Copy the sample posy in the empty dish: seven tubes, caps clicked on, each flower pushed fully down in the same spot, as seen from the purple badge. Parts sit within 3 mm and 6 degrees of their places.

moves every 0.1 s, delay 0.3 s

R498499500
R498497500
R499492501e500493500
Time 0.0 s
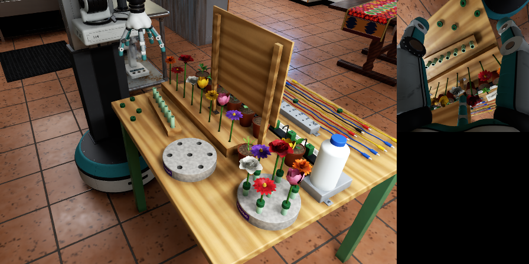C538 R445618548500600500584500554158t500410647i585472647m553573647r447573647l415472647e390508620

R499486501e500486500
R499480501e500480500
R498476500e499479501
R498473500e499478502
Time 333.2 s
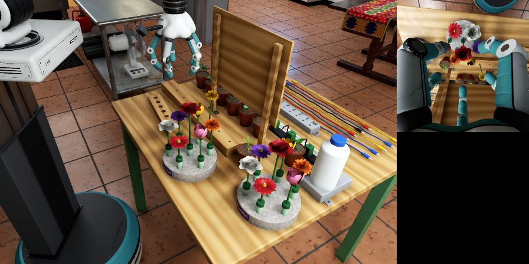C538 R488589448500600500533500594089t500447646i550484646m531542646r469542646l450484646e402473463

done
